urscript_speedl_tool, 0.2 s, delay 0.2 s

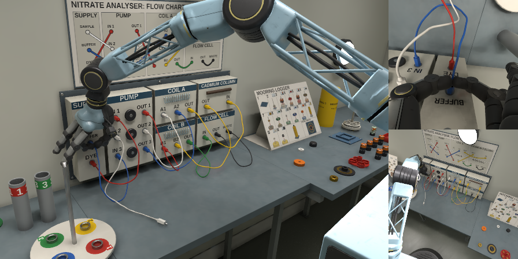R -327 465 983, -21 95 24, -75 0 -66, 0, tips 0 -14 158, 30 108 169, 0 7 160, -30 109 169. Base. Camera 652, 1 37 93, 100 -3 0

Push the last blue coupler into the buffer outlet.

speedl(in_tool([0.000, 0.000, 0.000, 0.00, 0.00, 0.00]), a=5)
rq_move(227)
set_thumb([0.000, -0.027, 0.008])
set_index([0.000, 0.020, -0.015])
set_middle([0.000, 0.047, 0.012])
set_ring([0.000, 0.014, -0.010])
set_base([0.000, 0.000, 0.00])
